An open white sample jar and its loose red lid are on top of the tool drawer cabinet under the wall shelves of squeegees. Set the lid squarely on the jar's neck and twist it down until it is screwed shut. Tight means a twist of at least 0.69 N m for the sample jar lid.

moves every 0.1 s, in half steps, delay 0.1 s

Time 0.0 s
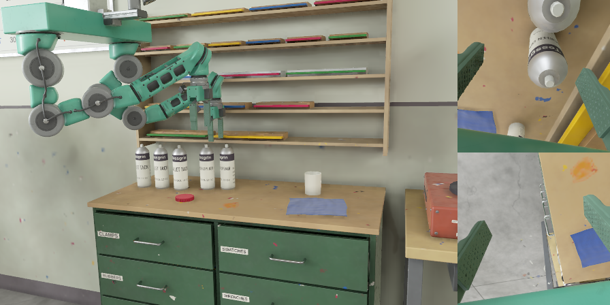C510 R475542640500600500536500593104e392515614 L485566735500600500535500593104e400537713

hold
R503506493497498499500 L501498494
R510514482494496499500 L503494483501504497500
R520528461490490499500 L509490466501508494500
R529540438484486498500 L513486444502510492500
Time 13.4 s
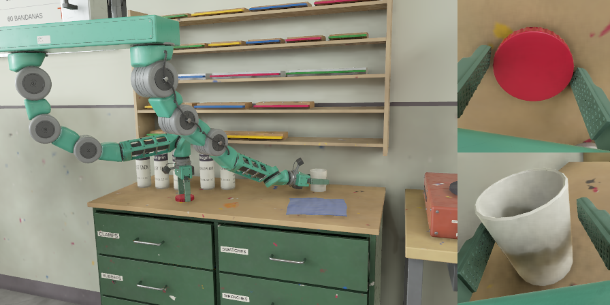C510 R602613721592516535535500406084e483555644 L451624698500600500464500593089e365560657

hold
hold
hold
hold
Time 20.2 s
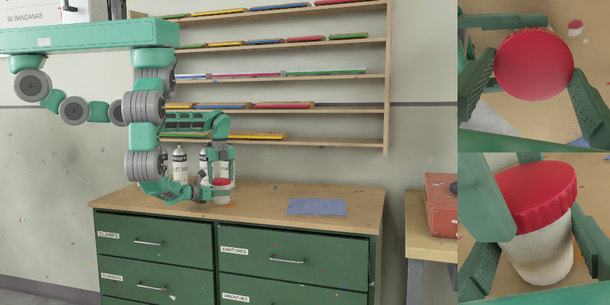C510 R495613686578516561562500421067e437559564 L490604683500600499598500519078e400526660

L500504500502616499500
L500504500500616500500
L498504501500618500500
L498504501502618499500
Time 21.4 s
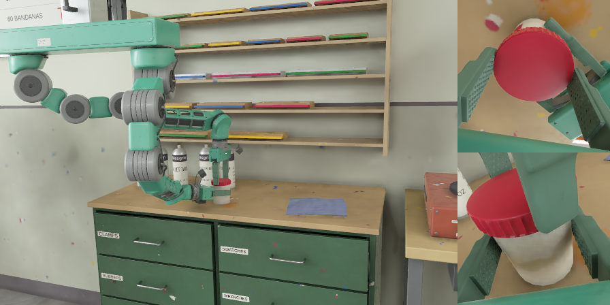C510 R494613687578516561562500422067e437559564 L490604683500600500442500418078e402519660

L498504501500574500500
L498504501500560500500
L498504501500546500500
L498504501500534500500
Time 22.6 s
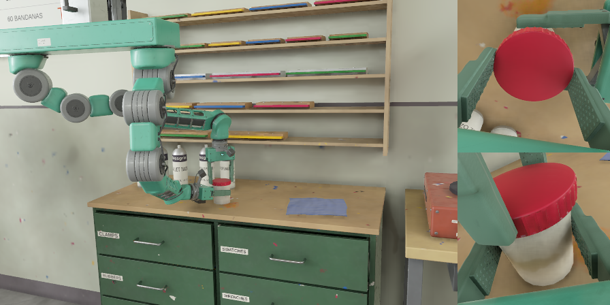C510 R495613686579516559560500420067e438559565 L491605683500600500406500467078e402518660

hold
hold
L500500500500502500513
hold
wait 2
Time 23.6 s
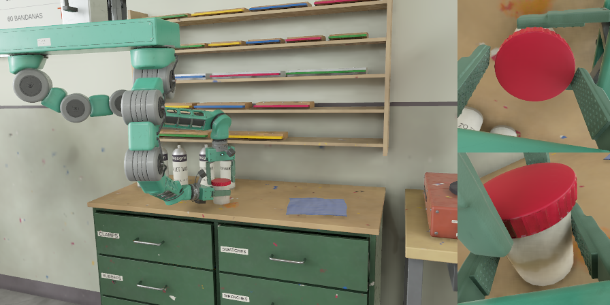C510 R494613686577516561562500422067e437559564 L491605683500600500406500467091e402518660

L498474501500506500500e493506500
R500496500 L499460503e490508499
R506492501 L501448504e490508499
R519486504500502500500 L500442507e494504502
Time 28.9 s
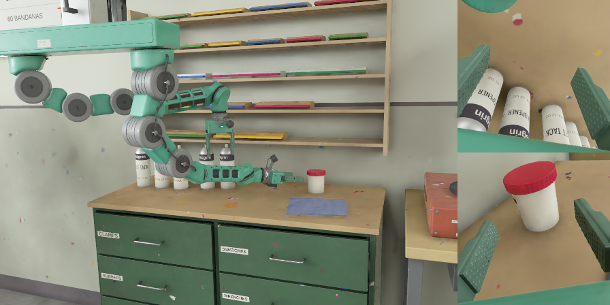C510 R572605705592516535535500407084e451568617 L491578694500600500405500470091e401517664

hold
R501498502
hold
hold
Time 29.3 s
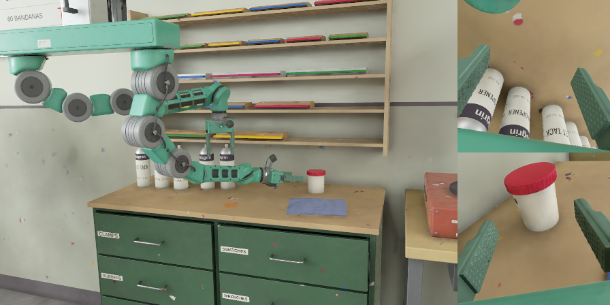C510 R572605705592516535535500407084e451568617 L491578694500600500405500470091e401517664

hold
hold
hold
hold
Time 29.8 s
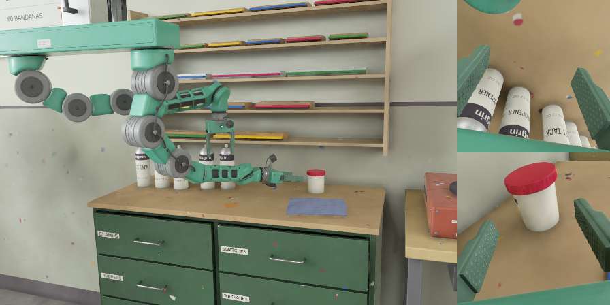C510 R572605705592516535535500407084e451568617 L491578694500600500405500470091e401517664

done
